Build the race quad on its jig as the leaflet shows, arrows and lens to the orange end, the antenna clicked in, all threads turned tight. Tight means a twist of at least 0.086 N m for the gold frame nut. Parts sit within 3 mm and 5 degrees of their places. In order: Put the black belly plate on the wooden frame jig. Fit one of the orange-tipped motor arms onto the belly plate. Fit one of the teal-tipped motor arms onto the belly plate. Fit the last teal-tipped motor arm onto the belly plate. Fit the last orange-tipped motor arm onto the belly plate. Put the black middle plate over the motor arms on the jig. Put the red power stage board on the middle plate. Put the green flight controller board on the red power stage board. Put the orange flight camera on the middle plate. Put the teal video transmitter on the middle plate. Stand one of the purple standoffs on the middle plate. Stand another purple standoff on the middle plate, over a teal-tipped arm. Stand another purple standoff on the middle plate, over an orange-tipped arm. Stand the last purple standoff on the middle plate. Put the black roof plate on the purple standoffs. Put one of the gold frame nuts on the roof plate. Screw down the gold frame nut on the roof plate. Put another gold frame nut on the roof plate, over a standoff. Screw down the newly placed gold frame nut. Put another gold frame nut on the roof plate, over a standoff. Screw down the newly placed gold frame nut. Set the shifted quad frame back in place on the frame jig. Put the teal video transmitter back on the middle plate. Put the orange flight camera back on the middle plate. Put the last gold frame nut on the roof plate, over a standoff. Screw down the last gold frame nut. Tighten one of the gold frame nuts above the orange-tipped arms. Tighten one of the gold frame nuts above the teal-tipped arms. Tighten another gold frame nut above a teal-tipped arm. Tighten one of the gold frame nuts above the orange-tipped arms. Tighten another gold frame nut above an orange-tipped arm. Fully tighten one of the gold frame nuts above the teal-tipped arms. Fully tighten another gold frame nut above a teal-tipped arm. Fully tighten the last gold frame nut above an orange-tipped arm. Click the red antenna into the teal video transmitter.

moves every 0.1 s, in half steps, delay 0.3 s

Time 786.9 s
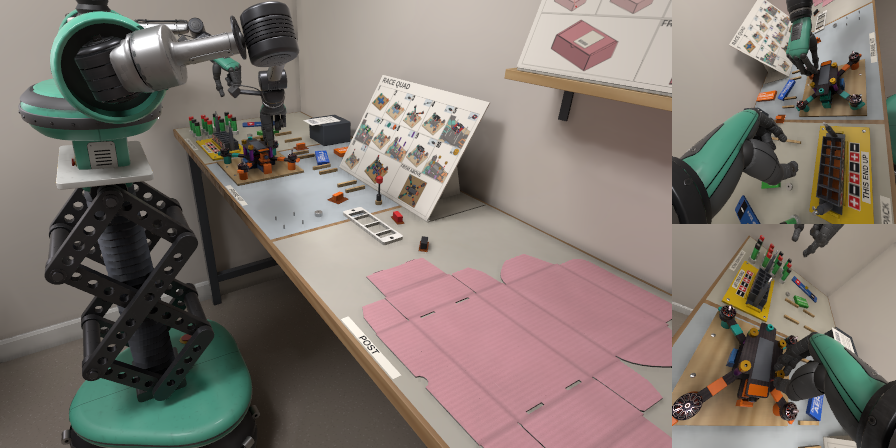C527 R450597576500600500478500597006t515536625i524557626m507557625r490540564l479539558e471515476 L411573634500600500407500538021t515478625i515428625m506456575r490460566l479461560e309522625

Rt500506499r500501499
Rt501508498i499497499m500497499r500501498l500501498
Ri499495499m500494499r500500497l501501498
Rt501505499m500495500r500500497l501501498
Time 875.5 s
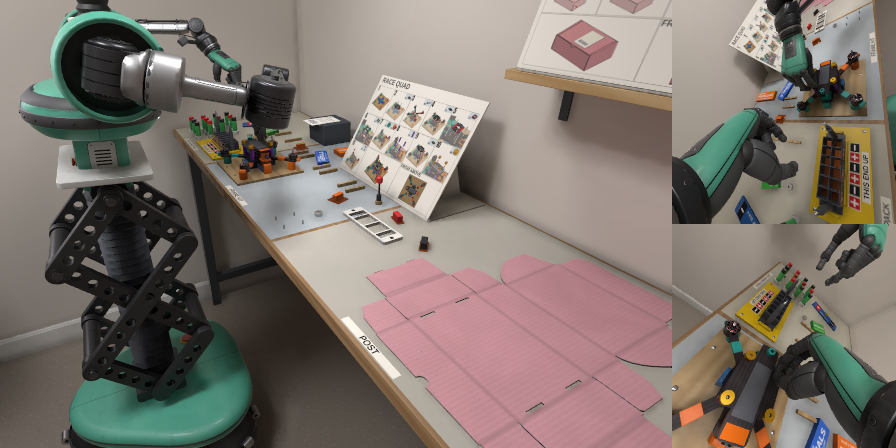C527 R443597589500600500456500590000t520543622i523554623m504553623r490540562l479540556e468547486 L411573634500600500407500538021t515478625i515428625m506456575r490460566l479461560e309522625

Rt496509496i499496499m500496498r500501497l500501498e501492503
Rt496505498i499499500m501498499l500501498
Rt496502499i500501500m501500499
Rt496500500m501501500r499501499l500501499
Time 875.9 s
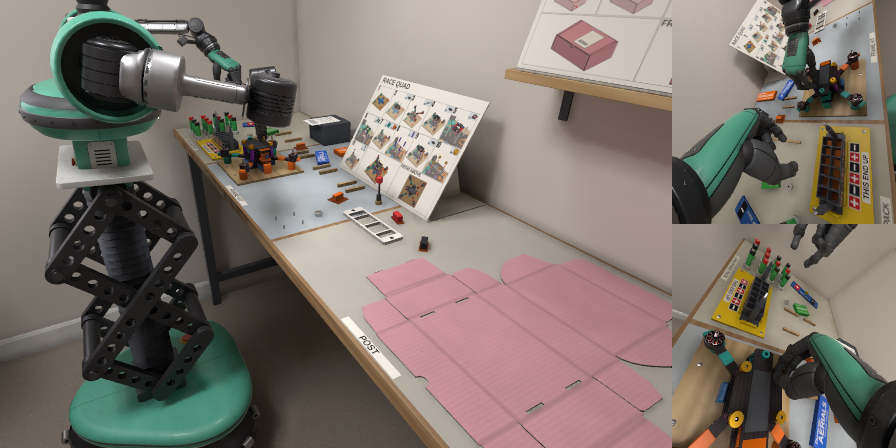C527 R443597589500600500480500598000t520542622i523555624m505554624r490540559l479540553e469546483 L411573634500600500407500538021t515478625i515428625m506456575r490460566l479461560e309522625

Ri500501500r499502500
Rt498506498i500499500m500499500
Rt498512496i499496499m500496498r500501500
Rt499510497
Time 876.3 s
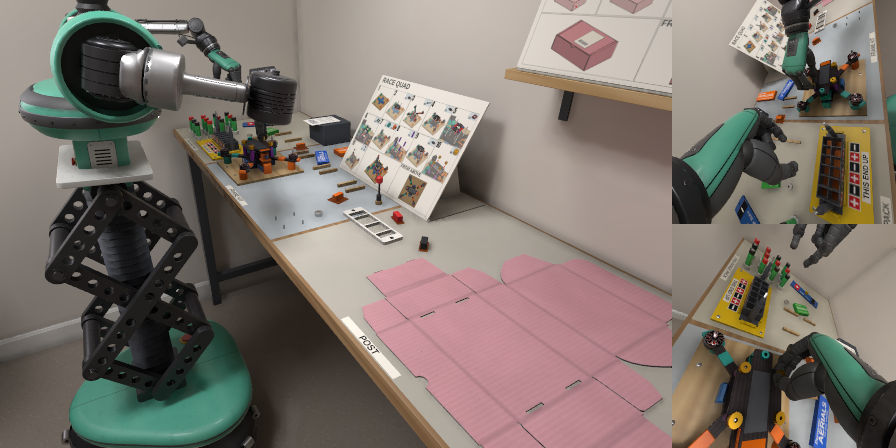C527 R443597589500600500480500598001t519539623i523556624m506555624r490541557l479541551e469545483 L411573634500600500407500538021t515478625i515428625m506456575r490460566l479461560e309522625

Rt499503499i500499499m500499499
R496498503500500500500t500499500i500501500m500501500
Rt499498500i500503500m500502500
Rt499497500i500504501m500504500r500499501
R500498500t499497500i500504500m500504500
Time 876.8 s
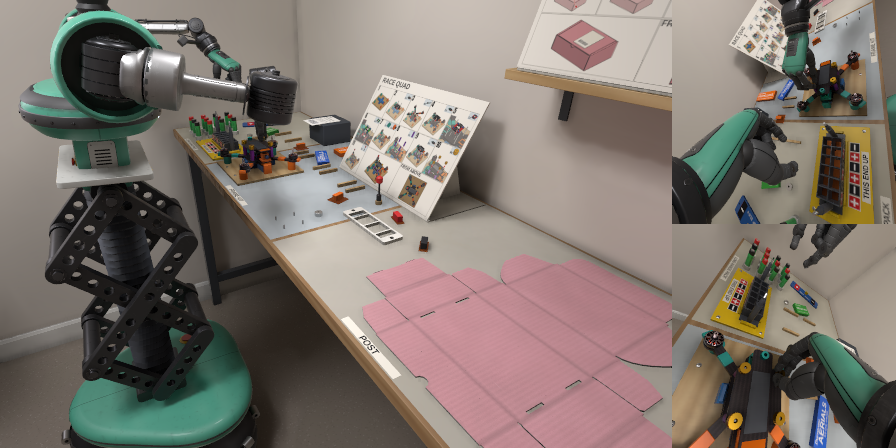C527 R443597589500600500480500598001t519539623i523555624m506555624r490543557l479541551e469545483 L411573634500600500407500538021t515478625i515428625m506456575r490460566l479461560e309522625

Rt500496500i500504500m500504500
Ri500502500
hold
Rt499499500i500501501m500502501r500500502l500498502
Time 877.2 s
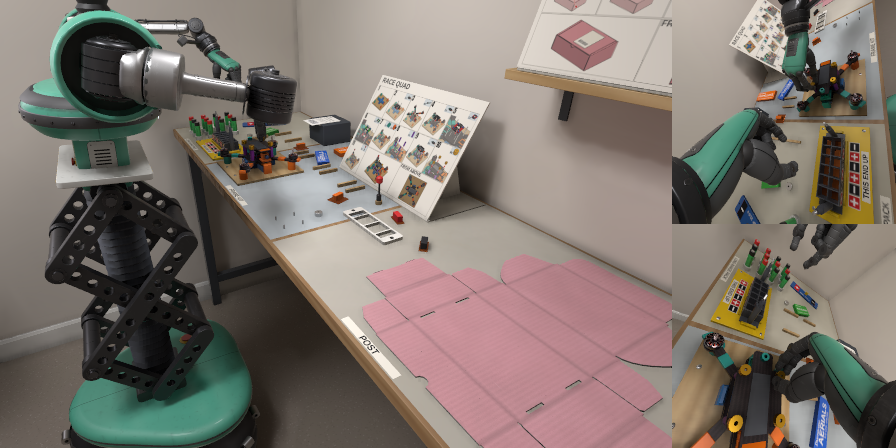C527 R442597589500600500480500598010t518534624i523560624m506559624r490542558l479541551e469545484 L410573634500600500407500538021t515478625i515428625m506456575r490460566l479461560e309522625

Rt498498501i500502501m500503501r500498503l501497503
R500498500t498499500r500498503
R500496500t499499500r500498503l500501504
Rt499499500r500500502l500501504
Ri500501500r500500502l500500503
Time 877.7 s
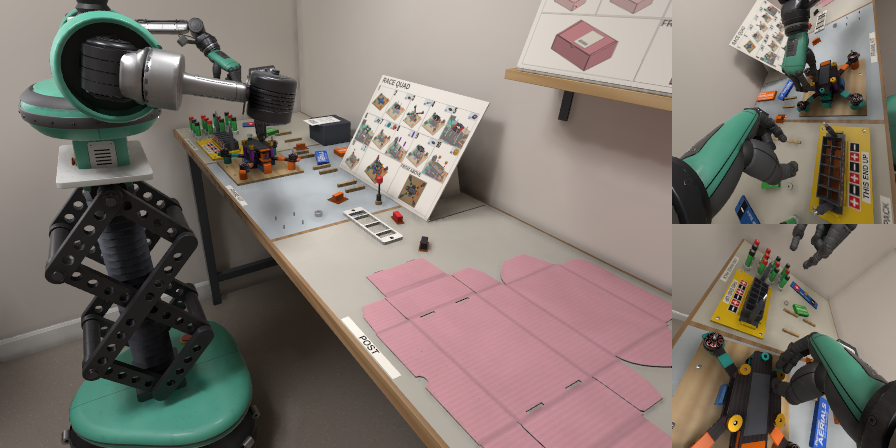C527 R442597589500600500480500598016t517531624i523562625m506562625r490541559l479539553e469545484 L411573634500600500407500538021t515478625i515428625m506456575r490460566l479461560e309522625

Rt499499500r500500502l500500502
Rr500500502l500500502
Rt499503500i500498500m500497500r500501503
Rt499505500i500496500m500495500
